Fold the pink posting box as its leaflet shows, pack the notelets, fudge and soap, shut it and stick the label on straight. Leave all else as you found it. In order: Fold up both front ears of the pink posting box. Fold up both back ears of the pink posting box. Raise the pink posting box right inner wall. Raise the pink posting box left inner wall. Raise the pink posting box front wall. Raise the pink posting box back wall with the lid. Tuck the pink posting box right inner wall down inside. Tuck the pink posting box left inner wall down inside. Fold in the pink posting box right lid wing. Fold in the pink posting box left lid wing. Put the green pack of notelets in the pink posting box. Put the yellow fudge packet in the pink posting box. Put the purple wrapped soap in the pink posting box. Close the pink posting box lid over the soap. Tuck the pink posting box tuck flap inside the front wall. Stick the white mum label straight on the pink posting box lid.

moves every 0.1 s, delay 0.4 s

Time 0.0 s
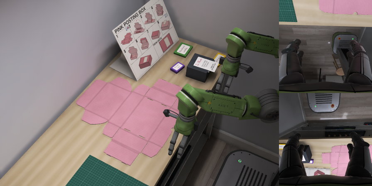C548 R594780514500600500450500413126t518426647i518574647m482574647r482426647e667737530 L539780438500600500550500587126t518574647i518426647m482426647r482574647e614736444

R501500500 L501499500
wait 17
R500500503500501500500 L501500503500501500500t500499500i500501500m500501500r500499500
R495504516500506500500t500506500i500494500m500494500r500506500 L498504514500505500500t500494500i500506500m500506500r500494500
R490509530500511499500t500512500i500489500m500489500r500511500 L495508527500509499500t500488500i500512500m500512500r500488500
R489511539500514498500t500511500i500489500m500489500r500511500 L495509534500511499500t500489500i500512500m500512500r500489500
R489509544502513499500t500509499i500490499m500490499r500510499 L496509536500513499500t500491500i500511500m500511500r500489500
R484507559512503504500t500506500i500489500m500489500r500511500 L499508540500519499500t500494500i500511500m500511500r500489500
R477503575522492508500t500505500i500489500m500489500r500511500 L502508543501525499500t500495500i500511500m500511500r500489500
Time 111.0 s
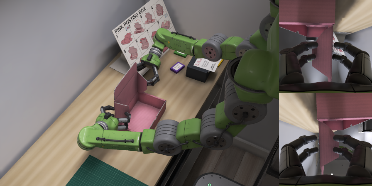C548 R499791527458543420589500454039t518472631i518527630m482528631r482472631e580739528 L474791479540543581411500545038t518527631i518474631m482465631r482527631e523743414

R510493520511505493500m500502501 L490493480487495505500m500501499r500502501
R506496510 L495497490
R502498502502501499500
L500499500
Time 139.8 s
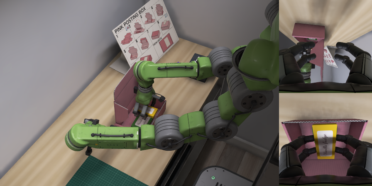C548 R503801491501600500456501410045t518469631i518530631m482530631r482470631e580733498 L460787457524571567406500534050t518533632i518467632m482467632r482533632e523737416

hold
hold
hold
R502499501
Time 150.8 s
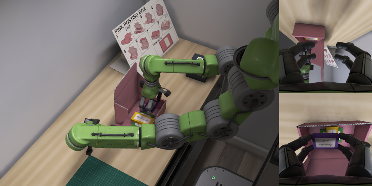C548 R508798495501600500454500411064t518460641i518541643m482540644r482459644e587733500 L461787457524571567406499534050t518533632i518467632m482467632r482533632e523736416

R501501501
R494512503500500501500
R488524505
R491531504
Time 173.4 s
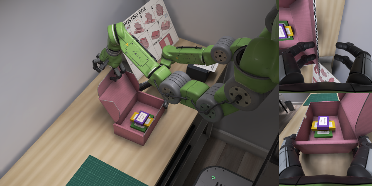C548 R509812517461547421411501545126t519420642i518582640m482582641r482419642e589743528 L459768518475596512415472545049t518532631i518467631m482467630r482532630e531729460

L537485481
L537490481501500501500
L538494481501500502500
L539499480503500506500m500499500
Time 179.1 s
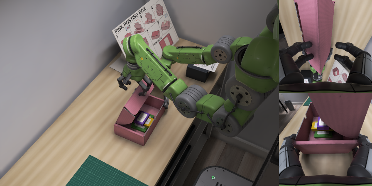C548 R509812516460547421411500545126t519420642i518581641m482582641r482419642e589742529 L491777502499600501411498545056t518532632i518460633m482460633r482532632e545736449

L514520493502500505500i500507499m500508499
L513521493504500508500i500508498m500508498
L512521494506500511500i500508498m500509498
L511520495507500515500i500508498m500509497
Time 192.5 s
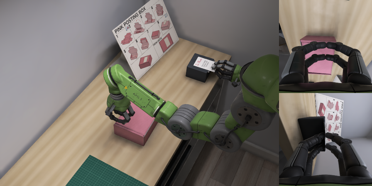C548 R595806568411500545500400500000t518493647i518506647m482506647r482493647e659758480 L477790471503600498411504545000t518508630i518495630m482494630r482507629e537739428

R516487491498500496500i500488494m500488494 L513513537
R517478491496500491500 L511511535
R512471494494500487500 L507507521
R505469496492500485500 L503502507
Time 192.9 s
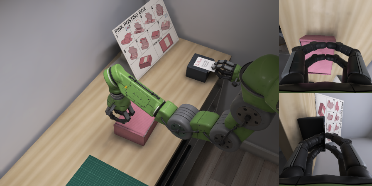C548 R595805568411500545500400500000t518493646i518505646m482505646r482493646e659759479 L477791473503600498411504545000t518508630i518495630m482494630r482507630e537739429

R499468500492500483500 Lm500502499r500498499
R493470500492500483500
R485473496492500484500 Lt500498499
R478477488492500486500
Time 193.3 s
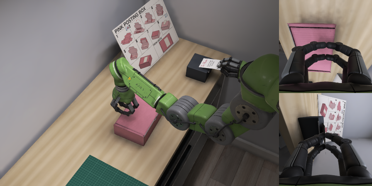C548 R601798565411513545488401506000t518494646i518505646m482505646r482494646e662759466 L481795487504600498411504546000t518508630i518495630m482494630r482507630e536737437

R470485477495500491500
R463494468
R458500465
R457499466500500500500e500496488 Le499500501
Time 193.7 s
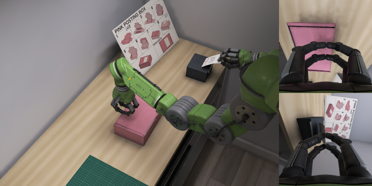C548 R598787564418539542465408517000t518494646i518505646m482505646r482494646e662754462 L481796487504600498411504546000t518508630i518495630m482494630r482507630e537737437

R458500465
R460500464
R462500462
R463499461500499500500
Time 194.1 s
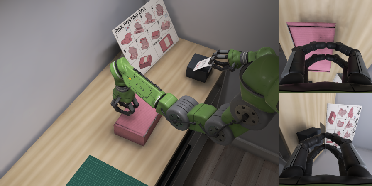C548 R583783553422548540457412521000t518494646i518505646m482505646r482494646e661752456 L481796487504600498411504546000t518508630i518495630m482494630r482507630e537737437

R462499461
R460500462499500500500
R459499463r500510496
R459500463
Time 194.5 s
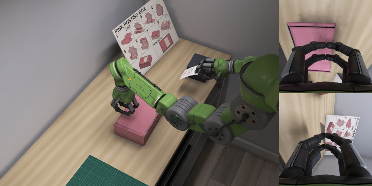C548 R565784538422548540457412522000t518494646i518505646m482505646r482494646e662750452 L481796487504600498411504546000t518508630i518495630m482494630r482507630e537738437

R459500463
R459499463500499500500
R460499463
R460499463499500499500 Lt500499499
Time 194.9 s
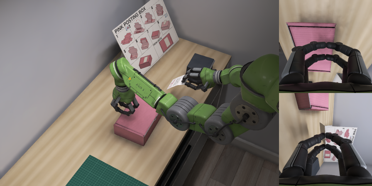C548 R549784522422549540457413522000t518494646i518505646m482505646r482494646e660749452 L481796487504600498411504546000t518508630i518495630m482494630r482507630e537738437

R460499463
R462500466499500499500
R469510476498500496500
R477518488496499494500
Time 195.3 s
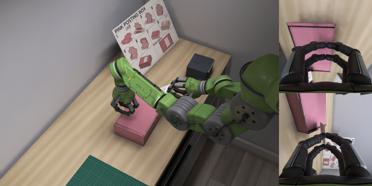C548 R531784507422549540456413522000t518494646i518505646m482505646r482493646e652748454 L481796487504600498411504546000t518508630i518495630m482494630r482507630e537738437

R488520496496499494500
R496516500497500496500 L502499500
R499514501498500497500
R500515501499500497500 Lt500498499
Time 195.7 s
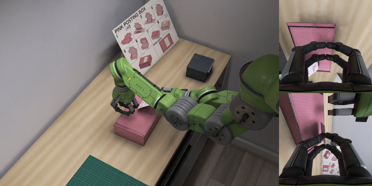C548 R515786494424552540454414523000t518494646i518505646m482505646r482493646e638747455 L481796487504600498411504546000t518508630i518495630m482494630r482507630e537738437

R500514501499500497500
R499514501499500497500
R500508501
R501502500499499500500
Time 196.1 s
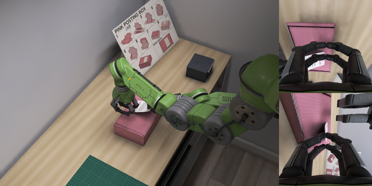C548 R511794493428558537448419527000t518494646i518505646m482505646r482493646e631746456 L481796487504600498411504546000t518508630i518495630m482494630r482507630e537738437

hold
R502499499500500500500
hold
hold
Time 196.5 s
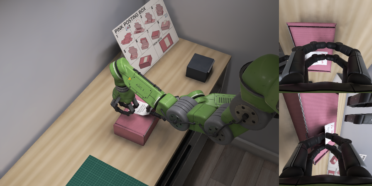C548 R510799494430562537445421528000t518494646i518505646m482505646r482493646e629745456 L481796487504600498411504546000t518508630i518495630m482494630r482507630e537738437

R501499500
Lm500501499r500499499
hold
hold
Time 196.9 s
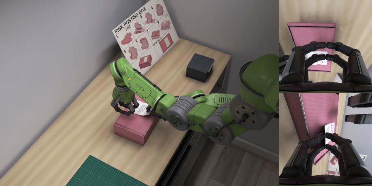C548 R510799493430562536445421528000t518494646i518505646m482505646r482493646e629745456 L481796487504600498411504546000t518508630i518495630m482494630r482507630e537738437

Lm500502499r500498499
hold
hold
R500499500 L512500518
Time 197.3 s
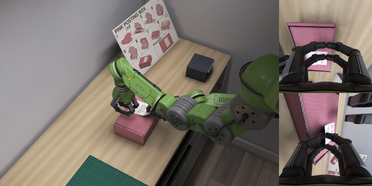C548 R510799493430562536445421528000t518494646i518505646m482505646r482493646e629745456 L481796487504600498411504546000t518508630i518495630m482494630r482507630e537738437

R499499501500499500500 L521505536
R499499502 L524515541
R500499502500499500500 L521525533
R500499500500499501500 L513523519
L506515506
L502510499t500499499
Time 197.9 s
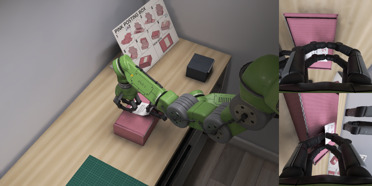C548 R510799494430562536445421528000t518494646i518505646m482505646r482493646e628745457 L485797494504600498411504546000t518508630i518495630m482494630r482507630e537736441

R501498499 L501509498
L501505499
Lt500493496i500511492m500512492r500488493
L502504499t500486491i500521484m500521484r500479485
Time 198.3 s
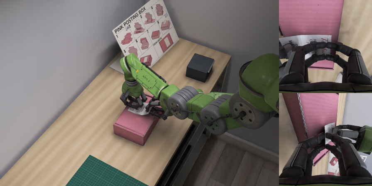C548 R509800494429561535445421527000t518494646i518505646m482505646r482493646e628745457 L490806504504600498411504545000t518508630i518495630m482494630r482507630e538735446

Lt500483488i500525479m500525479r500475480
Li500524480m500525480
L503506498r500476481
L503509498r500475481
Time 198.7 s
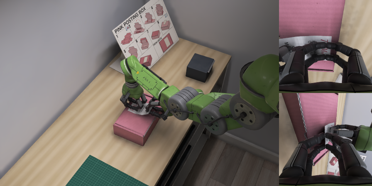C548 R509799494429561535445421527000t518494646i518505646m482505646r482493646e628745457 L490807504503600499411503546000t518507629i518495629m482494629r482506629e538735446

L503511498t500484489i500525480m500526480
L503513498
hold
hold
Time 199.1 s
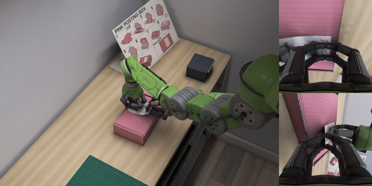C548 R509799494429561535445421527000t518494646i518505646m482505646r482493646e628745457 L490808504503600499411503546000t518505628i518496629m482495629r482505628e538735446

R499501501
Rt500509495
hold
hold
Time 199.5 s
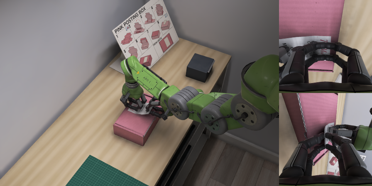C548 R509799494429561535445421527000t518494646i518505646m482505646r482493646e627745457 L490808504502600499411502546000t518505628i518495629m482495629r482505628e538735447

Rt500508496i500490495m500490495r500508496
Rt500503498i500496498m500496498r500504498 L504515497
Rt500499500i500501500m500501500r500499500
Rt500499500i500501500r500499500
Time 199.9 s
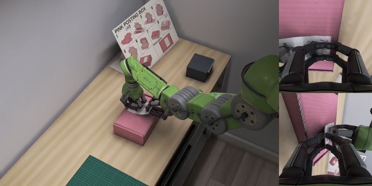C548 R509799494429561535445421527000t518494646i518505646m482505646r482493646e627745457 L490808504502600499411502546000t518505628i518495629m482495629r482505628e538735447

Rt500498500i500502500m500502500r500498500
Rt500498500i500502500m500502500r500498500 L504516497
Rt500495500i500505500m500505500r500495500
Rt500489500i500511500m500511500r500489500
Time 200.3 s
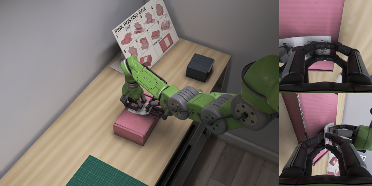C548 R509799494429561535445421527000t518493646i518506646m482506646r482493646e627745457 L490808504502600499411502546000t518505628i518495629m482495629r482505628e538735447

Rt500489500r500489500
Rt500491499r500491499
Rt500495499r500494499
R503501499500498499500t500496500m500501500
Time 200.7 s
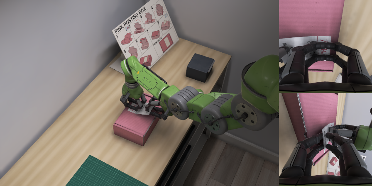C548 R509799494429561535445421527003t518489646i518508646m482508646r482490646e627745457 L490808504502600500411502546000t518505628i518495629m482495629r482505628e538735447

R504501499500494499500t500504500i500494499m500494499r500505499
R505501499499493499500t500509498i500489496m500489496r500512497
R505501499499493499500t500511497i500487495m500487495r500515496
R504500499500492499500t501506497i500493497m500493497r500508497 L504515497
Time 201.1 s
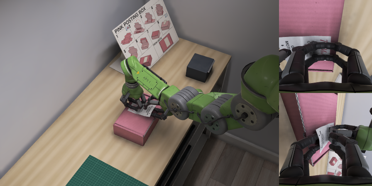C548 R509799494429561535446421527024t518478646i518518646m482518646r482479646e627745457 L490808504502600499411502546000t518505628i518495629m482495629r482505628e538735447

R504500499500492500500t501503499i500498500m500498500r500503499
R504499498t501500500i500502502m500502502r500498501
R504499498
R504499497499499499500i500501500m500500499r500499500
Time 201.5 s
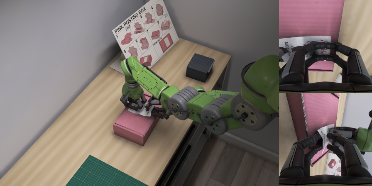C548 R509799494426561529443421522008t518485645i518509643m482508643r482488645e629745458 L490808504502600499411502546000t518505628i518495628m482494629r482505628e538735447

R504499498t500500499i500499498r500502498
R504500499t499499500i500500499m500500499r500502498
R505501499t499500500i500499499m500498499r500503498
R505501499t500499500m500499499r500502498
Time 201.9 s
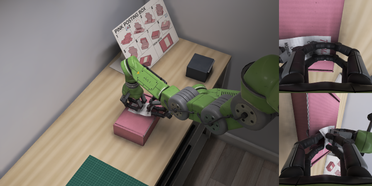C548 R510799494424561524442421518005t518486645i518508644m482508644r482488645e630745459 L490808504502600499411502546000t518505628i518495629m482495629r482505628e538735447

R505500499t500497500i500502500m500501500r500500498 L503515497
Rt500499500m500502499
Rt500499500i500504500m500504500r500498498
Rt500498501i500507502m500507502r500495501
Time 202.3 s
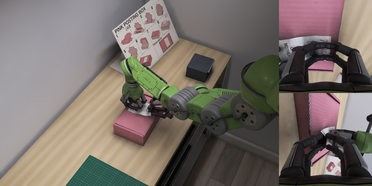C548 R511799493424561523441421518006t518486645i518508643m482508643r482487646e631745459 L490808504502600499411502546000t518505628i518495628m482494629r482505628e538735447

R499501501500500500500t500497501i500508503m500508503r500494502
Rt500497501i500508503m500507503 L504516497
R500501501t500496501i500506502m500506502r500495502
R506499499t500496501i500506501m500506501r500495501 L503516496
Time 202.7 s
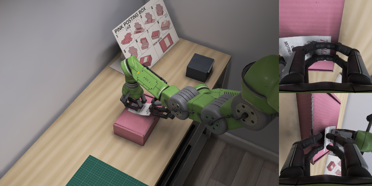C548 R513798492425562523441421518009t518484645i518509643m482510642r482487644e632745458 L490808504502600500411502546000t518505628i518495629m482495629r482505628e538735447

R515496496500501499500i500504501m500504501 L502514495
R521493503498505495500t501496500i500505500m500505500r500495500 L501513494
R521490515496510491500t501498500i500502500m500502500r500498500 L500512493
R518488524495511488500t500494500i500506500m500506500r500494500 L499511492
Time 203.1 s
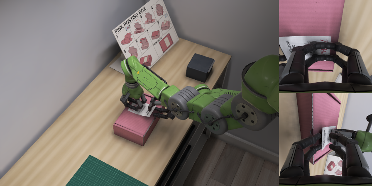C548 R513798492425561523441421518022t518481646i518518646m482518646r482481646e633746458 L490808504502600500411502546000t518505628i518495629m482495629r482505628e538735447

R515490529494510485500t500498500i500503500m500503500r500498500 L499510491
R507490533494507484500t500493500i500507500m500507500r500493500 L498508491
R501491536493504484500t500498500i500502500m500502500r500498500 L498507490
R498491537493501484500t500493500i500507500m500507500r500493500 L505507488
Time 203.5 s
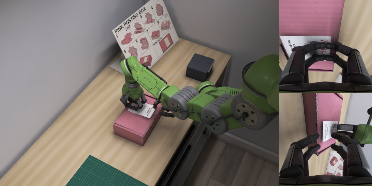C548 R521795494430566526438425524031t519476646i518523646m482523646r482476646e638745457 L490808504502600499411502546000t518505628i518495629m482495629r482505628e538735447

R498491537492500485500t500498500i500502500m500502500r500498500 L515508486
R499491537492500485500t500493500i500507500m500507500r500493500 L523508485
R500491537493500485500t500498500i500502500m500502500r500498500 L526508485
R500491536493500486500t500494500i500507500m500507500r500493500 L524508486
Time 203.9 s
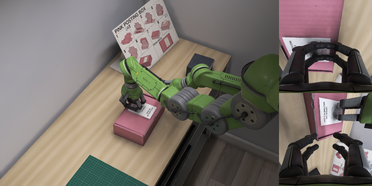C548 R525792508448582526427442537043t519470646i518529646m482529646r482471646e629737463 L489808503503600499411503546000t518505628i518495629m482495629r482505628e538736446

R499492534493501487500t500490500i500511500m500511500r500489500e462465536 L522508488e509507494
R499492526495501490500e470471529 L522508488e514511488
R500494514498500495500e484483515 L523508487
Re495495504 L525508485
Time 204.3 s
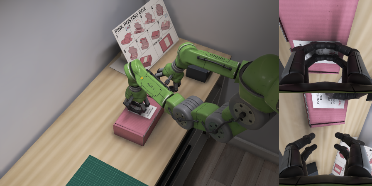C548 R524790523468593516417464542053t519465646i518534646m482534646r482466646e613724477 L495808498502600500411502545000t518505628i518496629m482495629r482505629e544742440

L526508485
L524508491
L518507503
L509507512
